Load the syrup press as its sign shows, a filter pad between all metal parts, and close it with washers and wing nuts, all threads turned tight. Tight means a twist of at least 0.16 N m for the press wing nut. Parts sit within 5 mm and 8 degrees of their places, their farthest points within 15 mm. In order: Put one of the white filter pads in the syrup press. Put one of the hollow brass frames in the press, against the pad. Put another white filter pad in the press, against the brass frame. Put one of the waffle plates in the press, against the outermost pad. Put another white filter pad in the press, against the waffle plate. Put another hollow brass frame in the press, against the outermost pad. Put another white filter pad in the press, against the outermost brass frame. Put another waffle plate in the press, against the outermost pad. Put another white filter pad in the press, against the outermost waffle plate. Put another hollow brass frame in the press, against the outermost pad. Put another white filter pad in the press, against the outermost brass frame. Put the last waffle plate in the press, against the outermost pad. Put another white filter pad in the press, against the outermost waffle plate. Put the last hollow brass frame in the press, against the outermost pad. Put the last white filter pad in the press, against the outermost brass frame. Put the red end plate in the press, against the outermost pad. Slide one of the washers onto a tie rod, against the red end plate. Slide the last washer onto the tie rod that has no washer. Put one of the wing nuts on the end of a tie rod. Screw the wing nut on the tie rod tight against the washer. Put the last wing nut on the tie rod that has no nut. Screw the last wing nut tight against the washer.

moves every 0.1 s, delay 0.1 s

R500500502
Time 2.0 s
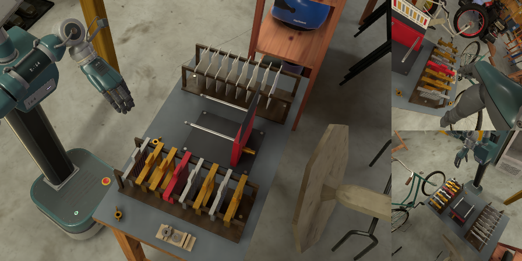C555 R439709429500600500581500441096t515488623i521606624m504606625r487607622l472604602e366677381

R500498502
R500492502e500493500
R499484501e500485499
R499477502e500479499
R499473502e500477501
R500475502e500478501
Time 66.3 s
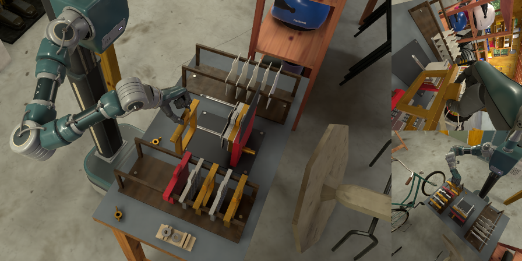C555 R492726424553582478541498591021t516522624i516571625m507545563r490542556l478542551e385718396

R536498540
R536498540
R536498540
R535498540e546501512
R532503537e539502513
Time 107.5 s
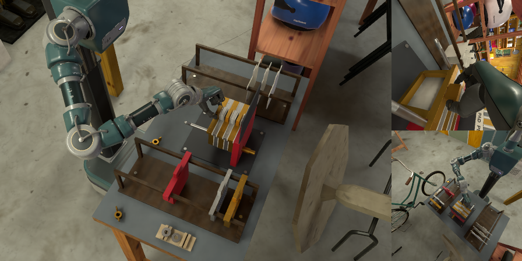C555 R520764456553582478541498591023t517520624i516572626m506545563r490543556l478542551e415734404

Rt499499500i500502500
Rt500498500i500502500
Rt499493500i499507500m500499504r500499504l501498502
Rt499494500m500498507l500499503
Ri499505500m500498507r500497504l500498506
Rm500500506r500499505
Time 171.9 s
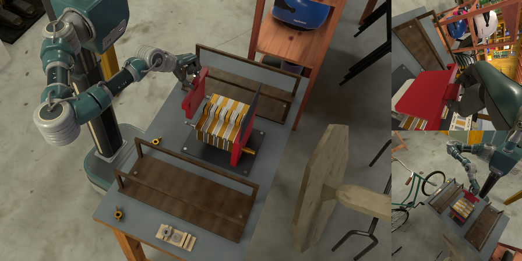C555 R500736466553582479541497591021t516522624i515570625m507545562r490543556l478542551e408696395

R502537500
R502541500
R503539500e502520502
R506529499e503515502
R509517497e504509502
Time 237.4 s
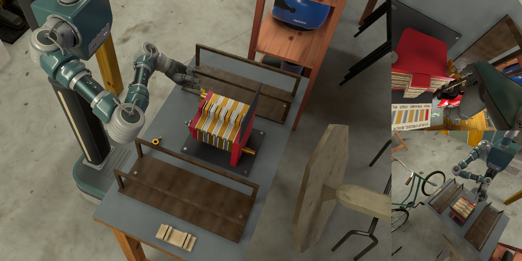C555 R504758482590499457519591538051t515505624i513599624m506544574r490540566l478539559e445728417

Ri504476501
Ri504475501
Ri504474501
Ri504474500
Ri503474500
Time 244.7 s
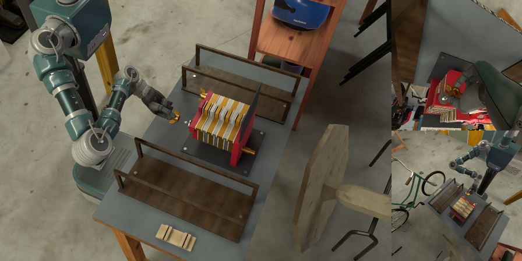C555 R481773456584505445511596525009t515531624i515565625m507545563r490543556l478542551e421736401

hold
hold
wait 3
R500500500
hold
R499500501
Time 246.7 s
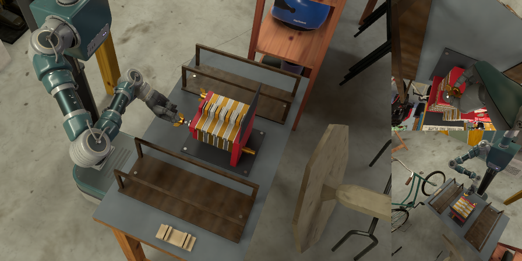C555 R485773452584503446512596524009t515531624i515565625m507545563r490543556l478542551e420734399

R504499499
R504499499
R505499499
R505500499
R504500499
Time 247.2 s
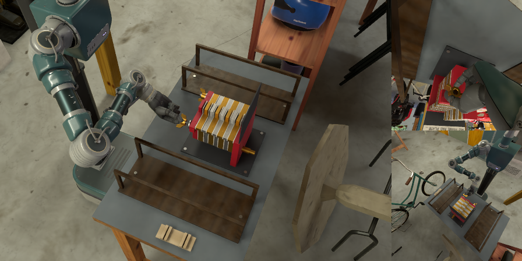C555 R487773451584503446512596524009t515531624i515565625m507545563r490543556l478542551e420733399

R504499499
R504499499
R504499499
R504499499
R503499500
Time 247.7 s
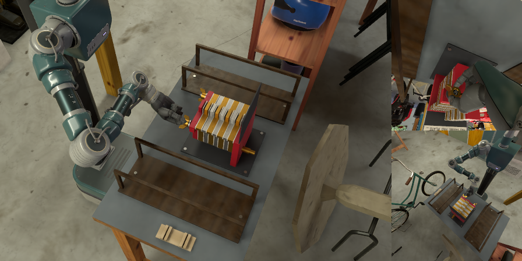C555 R489773450584504446512596524008t515531624i515564625m507545563r490543556l478542551e420733399

R499499501
hold
R500499501
hold
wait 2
R500499502507500497500
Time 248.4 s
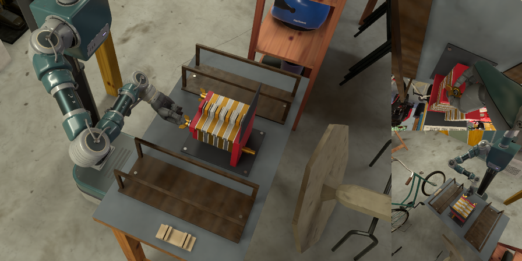C555 R489773450584504446512596524008t515531624i515564625m507545563r490543556l478542551e420733399

R500499502515500494500
R499498502518500492500
R499498502517500492500
R499498502517500492500
R499498502516499492500t501518494
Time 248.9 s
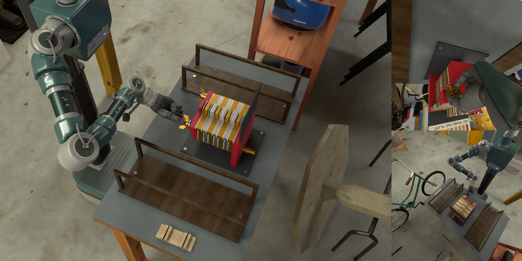C555 R489773450584507447521587545008t515531624i515565625m507545563r490543556l478542551e411733395

R499498502510499494500
hold
hold
R499499502500500500500
hold
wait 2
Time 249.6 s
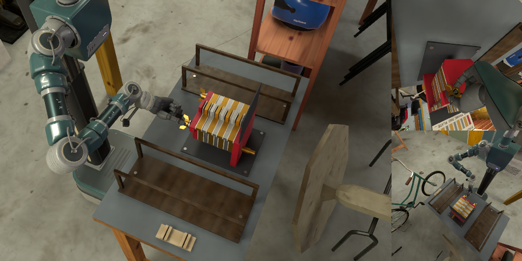C555 R490774449585508448527577558009t516531624i515566625m507545563r490543556l478542551e404733393

Rt500515495i503483494
Rt500506498i501493498
Rt500499500i500501500
Rt500499500
Rt500498500i500501500
Rt500498500i500501500
R500500501t500495500i500504500m500500501
Rt499490500i500510499m500499505r500499502l500499501
Rt499485500i500514499m500498507r500498506l501498505
Ri500509500m500499507r500499504l501497505
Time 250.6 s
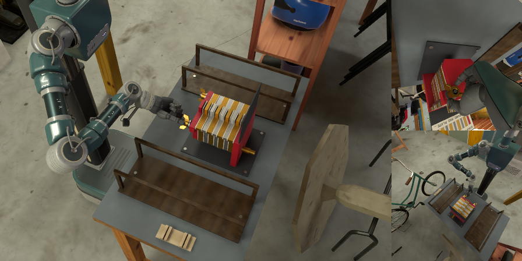C555 R490773450585508449527577558022t515522624i515575625m507544566r490542557l478541551e404733393

Rm499500506r500499506l501499506
Rr500499505
Rm500500503
Rl500500502
Rm500500501r500500501
R498498505499499499500
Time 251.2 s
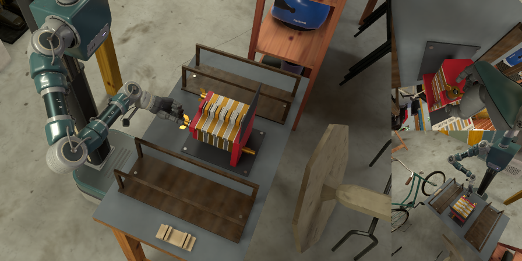C555 R490773449585508448527577558035t515512624i515581625m506543574r490540565l479539559e404733393

R496495509499497497500
R495490510498496496500
R496486507498496495500
R496482502498496495500
R495479496498496496500
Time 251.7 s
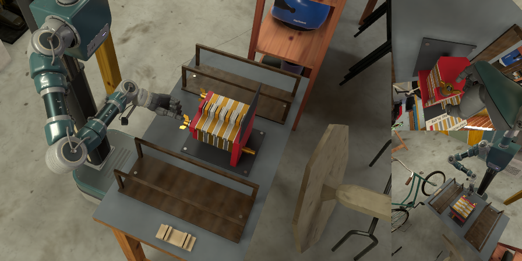C555 R488770453588503453528577557035t515512624i515581625m506543574r490540566l478539559e403734393

R493480489498497497500
R492485484
R491492481
R490499481i500497500
R492508484i501496500
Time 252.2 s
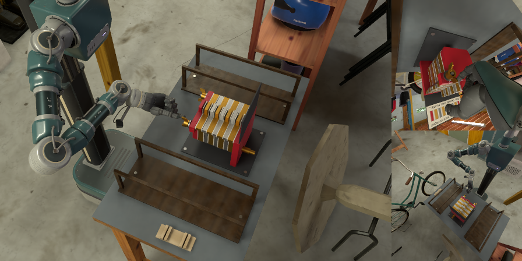C555 R485761446590498456529577557036t515512624i514584625m506543574r490540566l478539559e393726388

R494516488i501496500
R498520495i501496500
R501521503i501498500
R505518511i501500500e514512505
R507514517i501503500
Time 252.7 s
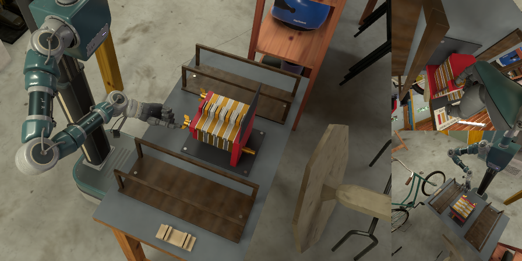C555 R483769441590498456530577557033t515512624i515577625m506543574r490540566l478539559e387727388

R509504520
R509497521i500506500
R508488518i499506500
R505481514i499506500
R502477506i499504500
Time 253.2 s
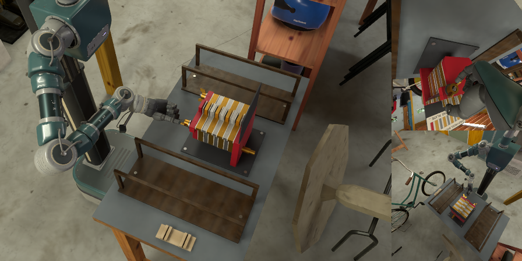C555 R487771449590498456529577556034t515513624i516580625m506543574r490540566l478539559e398733391

R498478499
R494482491i499499500
R492487486i499497500
R491495482i499495500
R491503482i500494501
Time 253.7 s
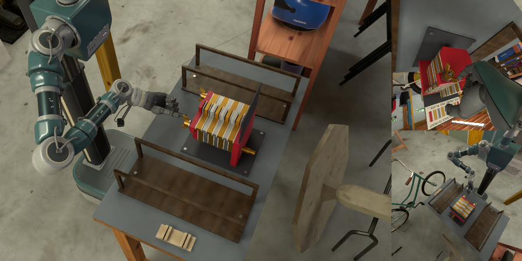C555 R486761448590498456529577557038t515512624i515587625m506543574r490540566l478539559e395727389

R493511485i501493501
R495517490i501494500
R498521497i501496500
R502522504
R505517512i501501500e514511505
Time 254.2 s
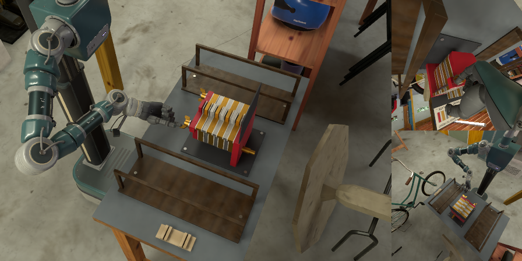C555 R483767441590498456530577557033t515512624i514578625m506543574r490540566l478539559e386726388

R508512517i501503500
R509503520i501504500
R509496521i500506500
R507487518i499507500
R505480513i499507500
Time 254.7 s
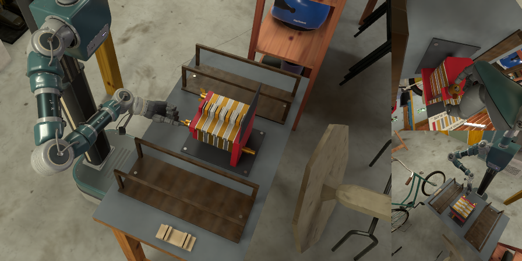C555 R487772448590498456529577556033t515513624i516577625m506543574r490540566l478539559e396732391

R501477505
R498478498i498501500
R494482490i498498500
R492488485i499496500
R491497483i500495500
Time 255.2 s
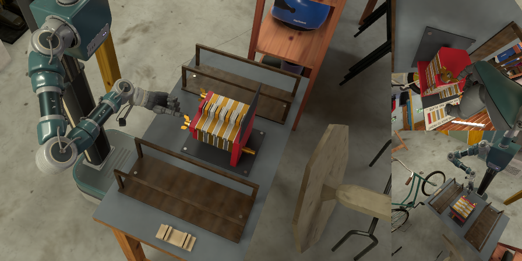C555 R487762449590498456529577557038t515512624i514587625m506543574r490540566l478539560e397728390

R491504483i501494500
R494506489i501493500
R497503495
Ri501496500
hold
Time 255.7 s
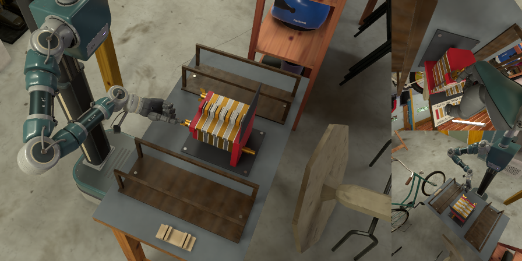C555 R484762442590498456529577557034t515512624i514580625m506543574r490540566l478539559e388724387

R500501501i501499500
R499507499
R497514496i501501501
R499519498i501502501
R502520504
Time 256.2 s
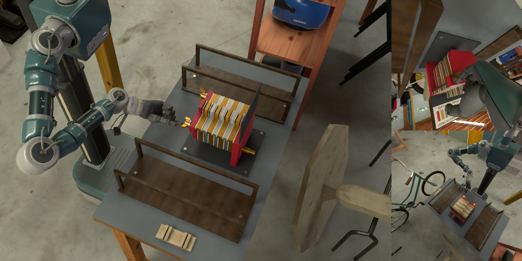C555 R483765441590498456529577557033t515513624i515578625m506543574r490540566l478539560e387725387

R505517512i501503500e515512506
R508511518
R509502520i500505500
R508495520i500506500
R506487517
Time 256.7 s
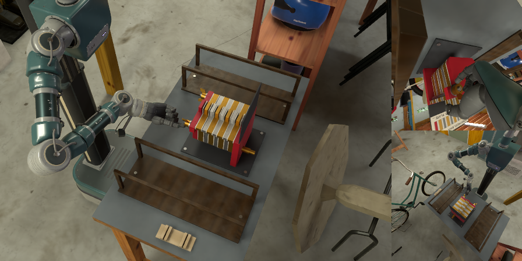C555 R486772446590498456529577556033t515513624i516579626m506543574r490540566l478539560e394731390

R505481513i499504499
R502478505
R498479498i498500500
R494482490i498498500
R492487486i499496500
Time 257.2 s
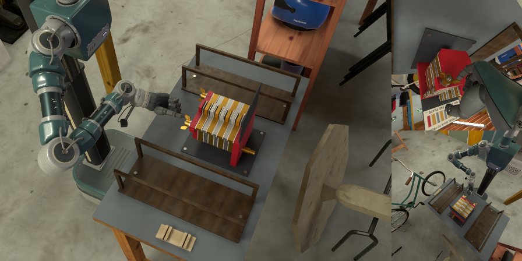C555 R488764450590498456529577557037t515513624i516586625m506543574r490540566l478539560e399730390

R491495483i499494500
R491504482i500493500
R492512485
R495518490i502495500
R499521497i502497500
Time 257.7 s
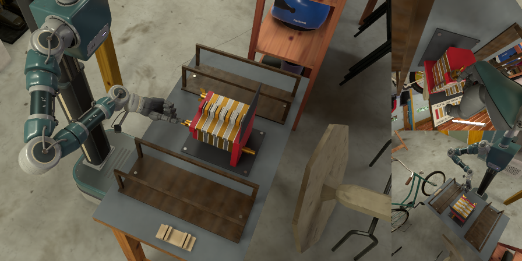C555 R484763442590498456529577557035t515512624i513582625m506543574r490540566l478539560e388725387

R502521504
R505517512i501501501
R507512517e519512506
R509504519i500504501
R509495520i500506500
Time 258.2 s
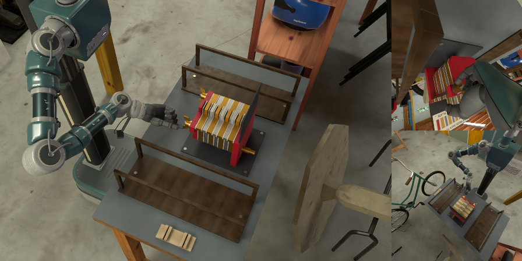C555 R485772444590498456530577556032t515513624i516576625m506543574r490540566l478539560e391730389

R507489517i500506500
R504486513i499507500
R502486508i499505500
R501487505
R501488503
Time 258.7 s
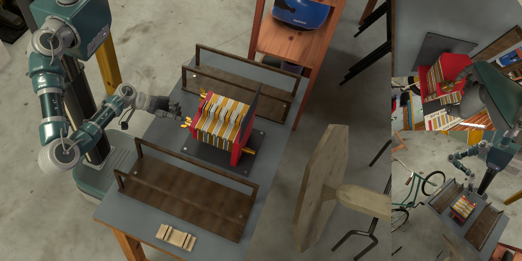C555 R488768450590498456529577556037t515513624i517585626m506543574r490540566l478539560e399732391

R500489502i498496500
R500490502i497493500
R500491502i497490499
Ri496487499
Ri496485499
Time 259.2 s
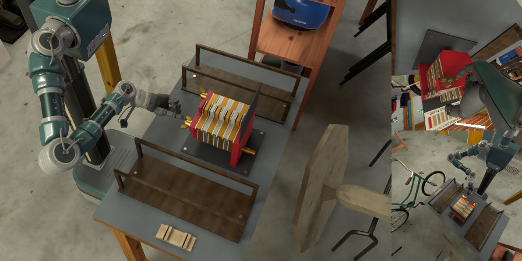C555 R488766450590499456528578556040t515512624i518591625m506543574r490540566l478539560e399731391

Ri496483499
Ri496481499
Ri496480499
Ri496478499
Ri497477499
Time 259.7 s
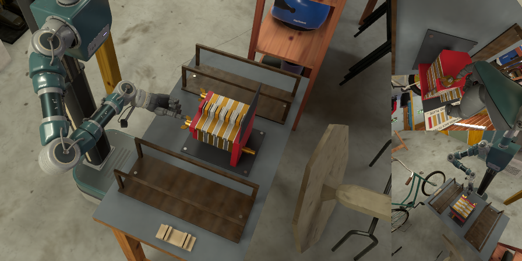C555 R488766450590499456528578556039t515512624i516589625m506543574r490540566l478539560e399731391

Ri497477498
Ri498476498
Ri498475497
Ri498473497
Ri499472497
Ri499471496
Ri499470496
Ri499468496
Ri500467495
Ri500466495
Ri500465494
Ri501465494
Ri501464493
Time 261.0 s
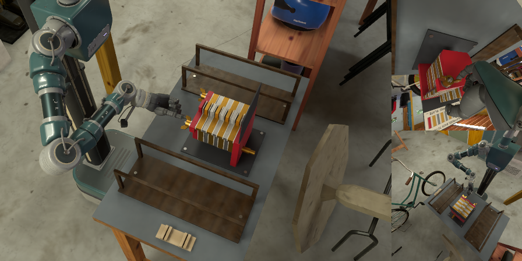C555 R489766450590499456528578555037t515513624i515587625m506543574r490540566l478539560e399731391

hold
Ri501464493
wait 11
R498497503t500491500i499471496
R495502506t500486500i498477499
R485502510t500482500i497482502
R475501515t500483499i496494503
R474501513i496498501
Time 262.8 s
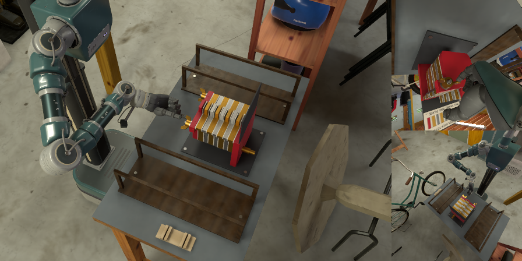C555 R487767452590497456529578555049t515499625i513584627m506543574r490540566l478539560e399733392

R482505507i498522497
Ri500524496
R498503502t500499500i501522496
Ri502514497
Ri502506498
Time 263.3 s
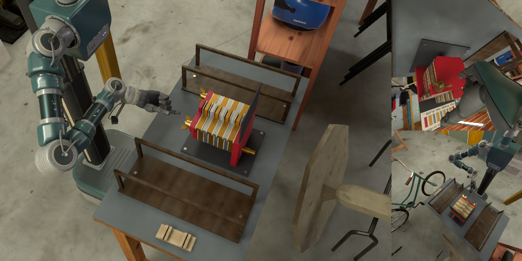C555 R479767455590498456530577557068t515488623i513600625m506543574r490540566l478539560e396736392

hold
hold
hold
hold
R499499501
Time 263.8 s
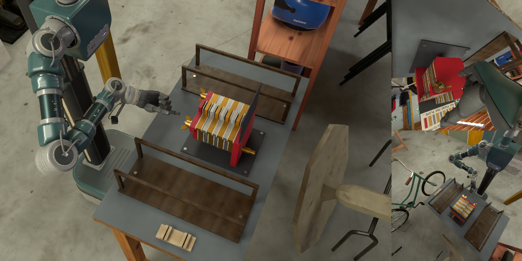C555 R479767455590498456529577557069t515488623i515601625m506543574r490540566l478539560e396736392

hold
hold
hold
hold
hold
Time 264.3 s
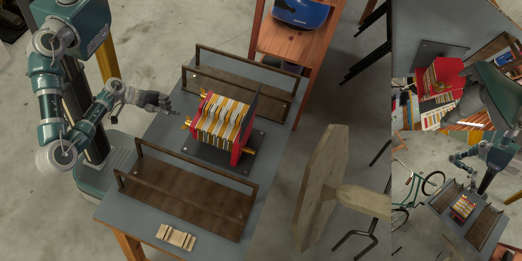C555 R479767455590498456529577557069t515488623i515601625m506543574r490540566l478539560e396736392

hold
hold
hold
hold
hold
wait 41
done
